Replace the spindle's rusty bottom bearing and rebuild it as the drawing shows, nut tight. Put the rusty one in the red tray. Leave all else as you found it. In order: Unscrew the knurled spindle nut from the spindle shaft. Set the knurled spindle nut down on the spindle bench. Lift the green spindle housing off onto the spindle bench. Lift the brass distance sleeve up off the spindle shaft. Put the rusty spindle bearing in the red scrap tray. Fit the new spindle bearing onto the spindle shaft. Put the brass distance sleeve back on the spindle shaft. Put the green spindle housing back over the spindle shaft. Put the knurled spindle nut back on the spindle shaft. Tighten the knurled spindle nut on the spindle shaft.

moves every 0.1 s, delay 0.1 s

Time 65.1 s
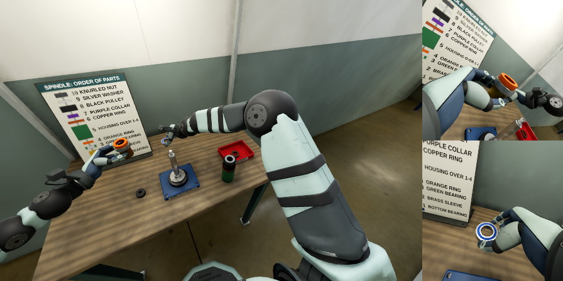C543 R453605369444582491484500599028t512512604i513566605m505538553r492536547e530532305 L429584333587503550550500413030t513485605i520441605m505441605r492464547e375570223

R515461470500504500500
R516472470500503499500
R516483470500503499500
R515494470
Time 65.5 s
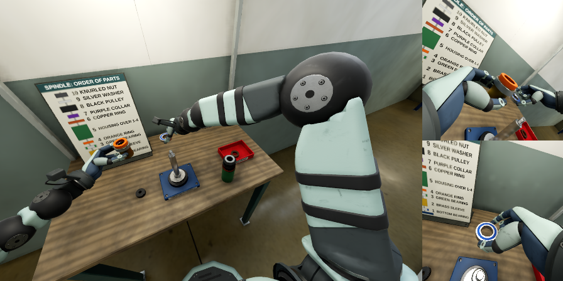C543 R459589356444583495490499599028t512512604i513566605m505538553r492536547e537516293 L429584333587503550550500413030t513485605i520441605m505441605r492464547e375570223

R513500474
R510503480
R507503487
R504502494499500500500
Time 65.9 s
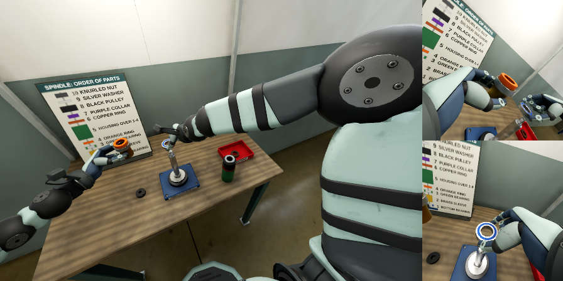C543 R463588345444583496492499600028t512512604i513566605m505538553r492536547e541511286 L429584333587503550550500413030t513485605i520441605m505441605r492464547e375570223

hold
hold
hold
R502503497500500501500
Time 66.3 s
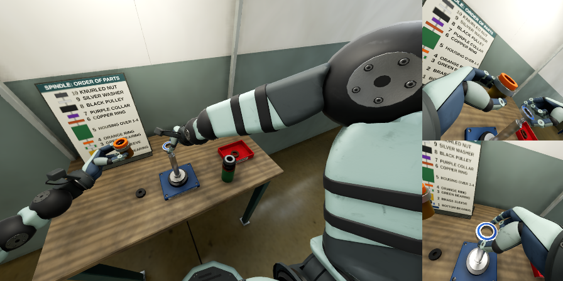C543 R464589344444583495492500600028t512512604i513566605m505538553r492536547e541511286 L429585333587503550550500413030t513485605i520441605m505441605r492464547e375570223

R503508495
R504510495500500501500
R504509495
R503505497t502513498
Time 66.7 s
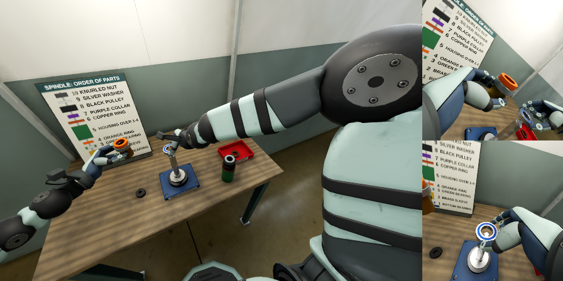C543 R465592343443582495492500600028t512512604i513566605m505538553r492536547e541511287 L429585333587503550550500413030t513485605i520441605m505441605r492464547e375570223

hold
R501500499
hold
hold
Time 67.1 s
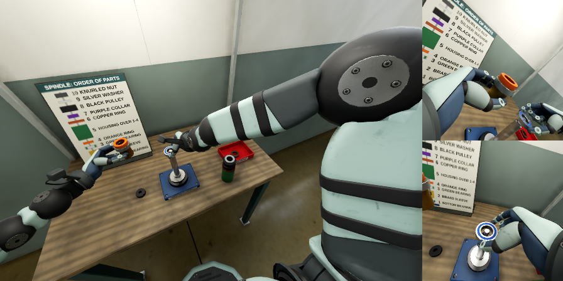C543 R465594342443582495492500600028t513512604i513566605m505538553r492536547e541512288 L429584333587503550550500413030t513485605i520441605m505441605r492464547e375570223

R501502499
R501505499
R502508500
R502510500
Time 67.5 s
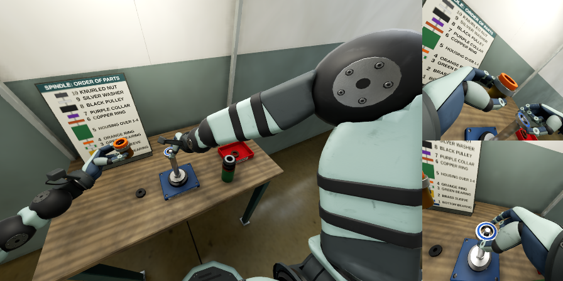C543 R465595342443582495492500600028t513512604i513566605m505538553r492536547e540512288 L429584333587503550550500413030t513485605i520441605m505441605r492464547e375570223

R501513499
R501517498
R502527498
R501538499
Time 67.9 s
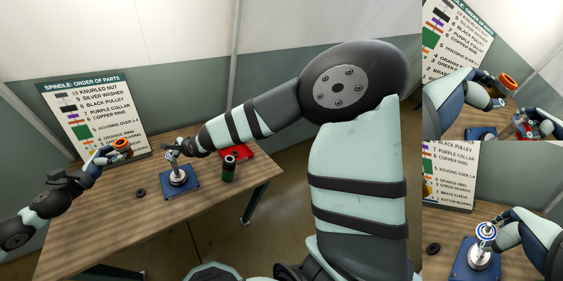C543 R465602342443582495492500600028t513512604i513566605m505538553r492536547e538515291 L429585333587503550550500413030t513485605i520441605m505441605r492464547e375570223

R501545499
R501544499
R502534498500501501500
R502525498
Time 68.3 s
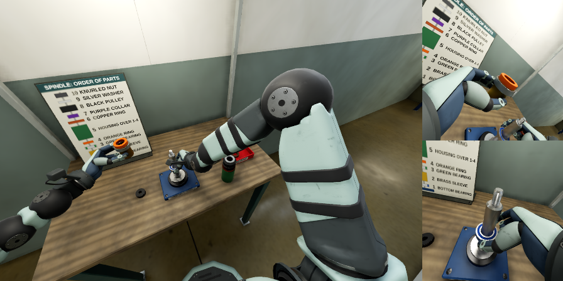C543 R465620342443582495491500600027t513512604i513566605m505538553r492536547e532525301 L429585333587503550550500413030t513485605i520441605m505441605r492464547e375570223

R501517499
R501511499
R502505499
hold
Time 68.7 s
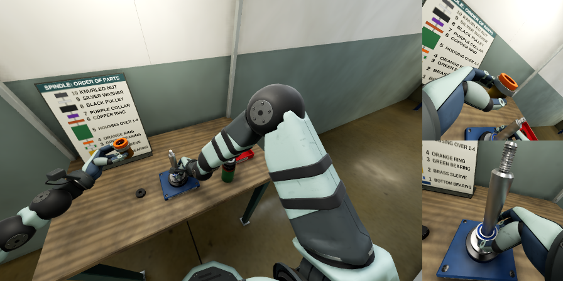C543 R465629342443582495492500600027t513512604i513566605m505538553r492536547e529531305 L429584333587503550550500413030t513485605i520441605m505441605r492464547e375570223

hold
R501500499
Rt500510499i501489499
Rt500503500i500496500
Rt500499500i500501500
hold
Rt500499500i500501500
Rt500499500
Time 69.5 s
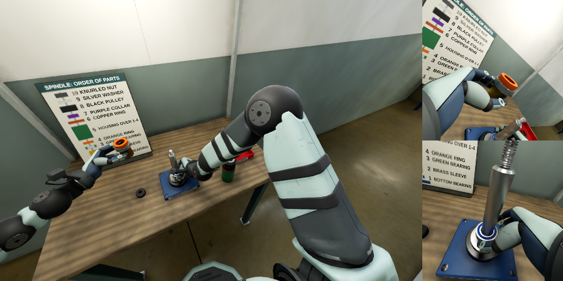C543 R465630342443582495492500600030t513511604i513569605m505538553r492536547e529531305 L429585333587503550550500413030t513485605i520441605m505441605r492464547e375570223

Rt500497500i500503500
Rt500493500i500507500m500499503r500499502
Rt500491500i500509500m500499506r500498505
Ri500506500m500499506r500498507
Rt499497500m500500505
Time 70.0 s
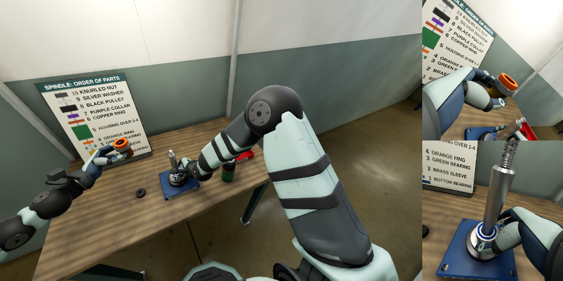C543 R465630342443582495492500600041t513503604i513576605m505537557r492534550e529531305 L429584333587503550550500413030t513485605i520441605m505441605r492464547e375570223

Rm500500504r500500504
R502499499
R506498499
R512495500
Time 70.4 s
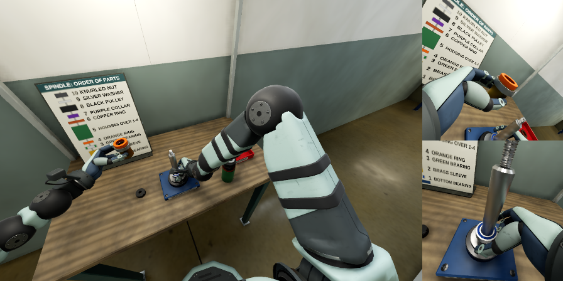C543 R465629342443582495492500600043t512502604i513577605m505536562r492534555e529531305 L429585333587503550550500413030t513485605i520441605m505441605r492464547e375570223

R520492501
R526490501
R529489502
R528490502
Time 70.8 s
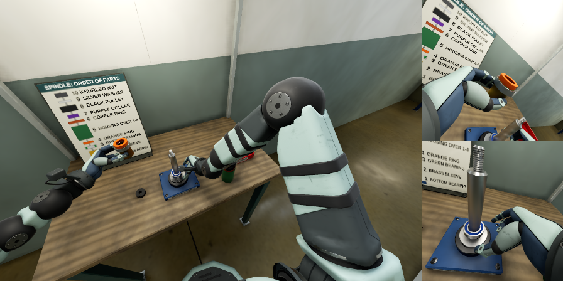C543 R474626343443582495492500600043t512502604i513577605m505537562r492534555e536528305 L429584333587503550550500413030t513485605i520441605m505441605r492464547e375570223

R521492501
R514495500
R507497500
hold
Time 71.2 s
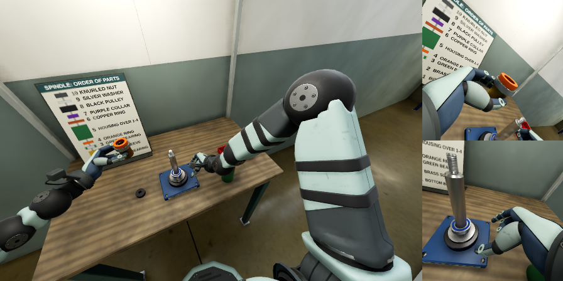C543 R482623344443582495492500600043t512502604i513577605m505537562r492534555e544525304 L429584333587503550550500413030t513485605i520441605m505441605r492464547e375570223

hold
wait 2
Rt500498500i501502500m500500504
Rt500495500i503506500m499503519
Rt500491500i505509500m499521536
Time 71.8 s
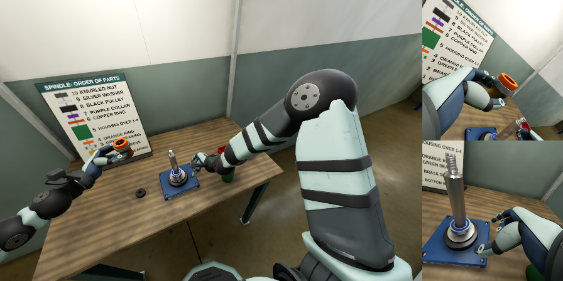C543 R482623344443582495492500600044t512501604i513578605m505536564r492534555e545525304 L429585333587503550550500413030t513485605i520441605m505441605r492464547e375570223

Rt500490499i506509499m500541537
Ri504506499m501549524
Rm501533508
Rm501518501
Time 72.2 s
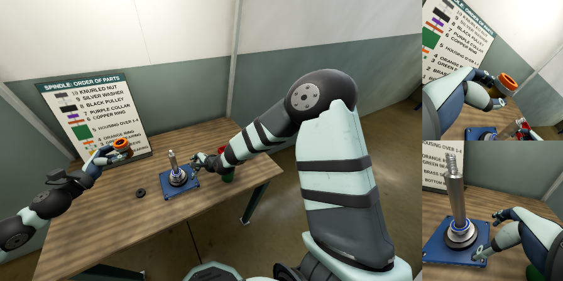C543 R482623344443582495492500600081t512491604i519589604m505579606r492534555e545525304 L429585333587503550550500413030t513485605i520441605m505441605r492464547e375570223

hold
R503498499t500501501i500498501m500499500 L502499499
R507493499500500502500t500501500i500499500m500500499 L507498500
R513486500500500504500t500510503i500495502m500495501r500500499 L514497502
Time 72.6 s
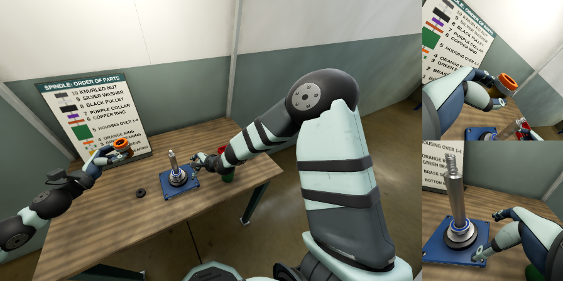C543 R483623344443582495492501600081t512490603i520588605m505587606r492534555e545525304 L429585333586503550550500413030t513485605i520441605m505441605r492464547e375570223

R523476501500501507500t500502501i500498501m500499500r500500501 L524496505
R532468500500501510500t500507502i500496501m500496500r500500501 L533496507
R535464500500501511500t501516502i500490502m500491500r500500498 L537495508e504494530
R535464500500501511500t500498499i500501499m500501499r500499500 L537496508
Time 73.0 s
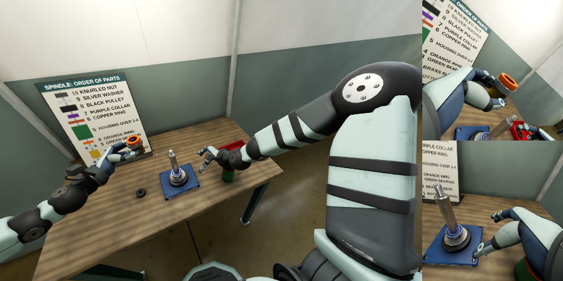C543 R493611344433574496493500600075t512497605i519583606m505584606r492534556e561521300 L440583336587503550550500413030t513485605i520441605m505441605r492464547e376568231

R535468500499501511500r500500501 L535498508
R535474500499501511500r500500501 L533500508
R535482501500502511500t500495499m500502500 L530504507
R535488501500502512500 L526507506
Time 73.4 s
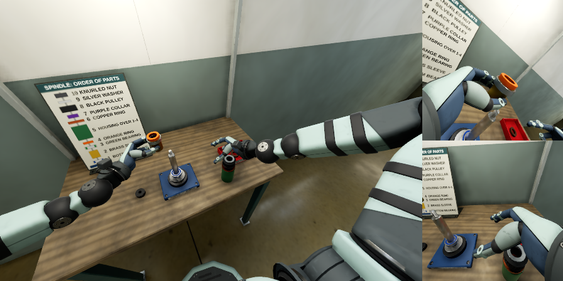C543 R508598345422562497496499600077t512494604i519582607m505585605r492534555e585522290 L455583340587503550550500413030t513485605i520441605m505441605r492464547e378565245

R535497500500501511500 L520507504
R534505500500501511500e533527489 L513505502
R533514500499501511500e523526496 L506502500
R534522500499502511500e516525503
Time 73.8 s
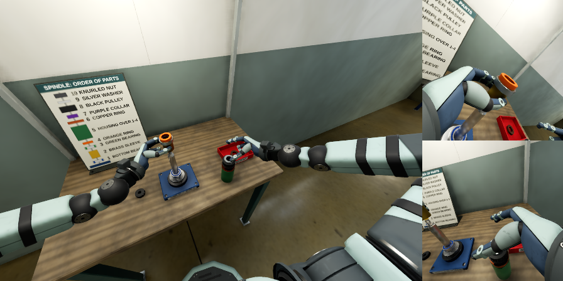C543 R522598345412547498498499600078t512493604i519582606m505586605r492534555e603532282 L462586342587503550550500413030t513485605i520441605m505441605r492464547e382566254

R534530501500502512500e510528513
R534537501500502512500e512538515
R534539501500502511500
R530538500500501510500
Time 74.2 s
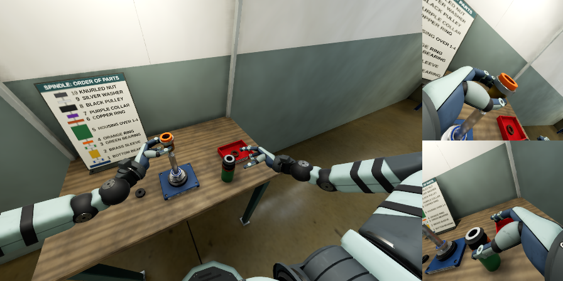C543 R538612346405531500500500600078t512493604i519582606m505586605r492534555e609546286 L463586342587503550550500413030t513485605i520441605m505441605r492464547e382566255

R516532498500501508500
R502524499500501505500
R492515500
R489510499
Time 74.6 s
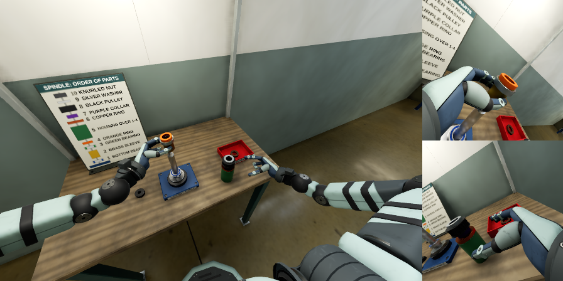C543 R542625346402521501501500600078t512493604i519582606m505586605r492534555e616567283 L462586342587503550550500413030t513485605i520441605m505441605r492464547e382566255

R492504499500500500500e501510500 L499499499
R497500499
hold
hold
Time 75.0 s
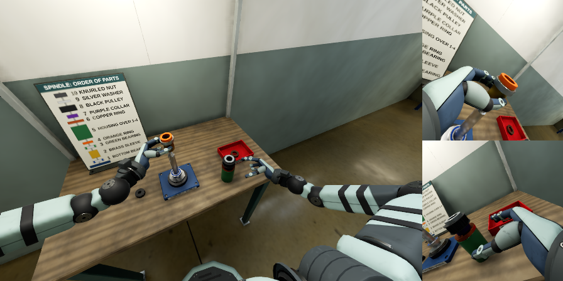C543 R540627346402521501502500600078t512493604i519582606m505586605r492534555e617572282 L463586342587503550550500413030t513485605i520441605m505441605r492464547e382566255

hold
hold
R499499498 L499499498
R498498498 L498499498
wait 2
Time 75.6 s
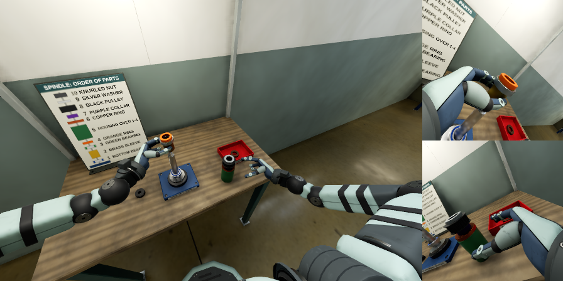C543 R540627346402521501502500600078t512493604i519582606m505586605r492534555e617572282 L462586341587503550550500413030t513485605i520441605m505441605r492464547e382566255

L499499499
hold
L499501498
L499505498500500501500
L500509498500500502500
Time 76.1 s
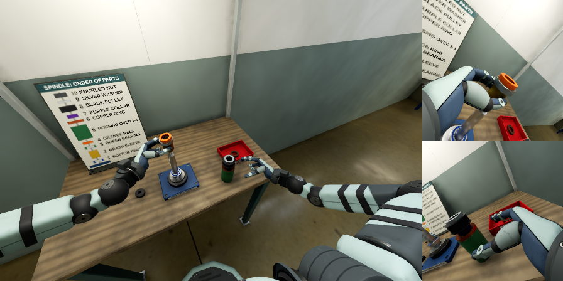C543 R540627346402521501501500600078t512493604i519582606m505586605r492534555e617572283 L462587341587503550550500413030t513485605i520441605m505441605r492464547e382566254

L500510498
L499511498500500501500
L499511498
L500509498
